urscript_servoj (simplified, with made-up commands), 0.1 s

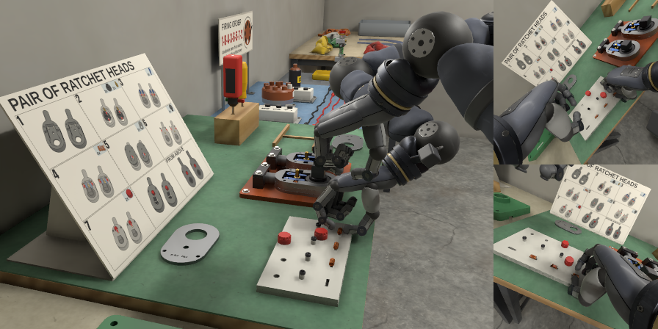R joints 74 9 -102 112 19 -99 129, 480 65 11, 31 23 -92, 91 -34 22, 4, tips 18 33 106, 18 61 108, 6 44 74, -10 40 66, -22 39 60. L joints 60 48 -43 118 71 -84 16, 501 160 152, 0 0 -100, -76 65 0, 5, tips 17 -33 107, 18 -61 108, 6 -44 74, -10 -41 66, -22 -39 59. Torso joints 682. Base. Camera 681 778 422, -6 -93 -37, -100 6 0
right: servoj([1.2928, 0.1625, -1.7808, 1.9571, 0.3315, -1.7284, 2.2602])
right: rq_move(243)
right: set_thumb([0.018, 0.033, 0.106])
right: set_index([0.018, 0.061, 0.108])
right: set_middle([0.006, 0.044, 0.074])
right: set_ring([-0.010, 0.040, 0.066])
right: set_little([-0.022, 0.039, 0.060])
left: servoj([1.0409, 0.8419, -0.7490, 2.0558, 1.2375, -1.4670, 0.2859])
left: rq_move(243)
left: set_thumb([0.017, -0.033, 0.107])
left: set_index([0.018, -0.061, 0.108])
left: set_middle([0.006, -0.044, 0.074])
left: set_ring([-0.010, -0.041, 0.066])
left: set_little([-0.022, -0.039, 0.059])
set_torso([0.682])
set_base([0.000, 0.000, 0.0000])

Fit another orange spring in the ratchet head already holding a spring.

right: servoj([1.2910, 0.1618, -1.7820, 1.9539, 0.3300, -1.7262, 2.2604])
right: rq_move(251)
right: set_thumb([0.018, 0.036, 0.107])
right: set_index([0.019, 0.057, 0.108])
right: set_middle([0.006, 0.044, 0.075])
right: set_little([-0.021, 0.039, 0.059])
left: servoj([1.0406, 0.8419, -0.7490, 2.0547, 1.2377, -1.4666, 0.2850])
left: rq_move(242)
left: set_index([0.018, -0.062, 0.108])
left: set_middle([0.006, -0.043, 0.074])
left: set_ring([-0.010, -0.041, 0.065])
left: set_little([-0.021, -0.039, 0.060])
set_base([0.000, 0.000, -0.0001])
